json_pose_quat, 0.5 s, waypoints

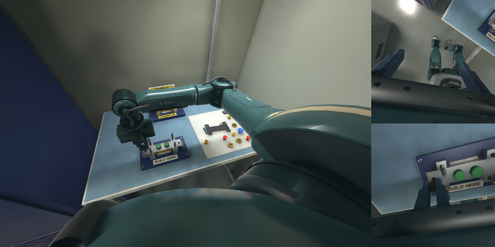R 416 -66 69, 1 0 -100, -30 -95 0, 12. L 300 217 336, 0 0 -100, 0 -100 0, 110. Base. Head -34 46. Camera 96 -46 479, 58 -40 -71, -57 -82 0
{"right": {"position": [0.416, -0.066, 0.069], "rotation": [0.001, 0.988, -0.152, 0.003], "gripper": 0.012}, "left": {"position": [0.300, 0.217, 0.336], "rotation": [0.000, 1.000, 0.001, 0.000], "gripper": 0.110}, "base": [0.000, 0.000, 0.000], "head": [-0.601, 0.795]}

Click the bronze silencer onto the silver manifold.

{"right": {"position": [0.417, -0.066, 0.058], "rotation": [-0.001, 0.988, -0.152, -0.001], "gripper": 0.000}, "head": [-0.599, 0.794]}
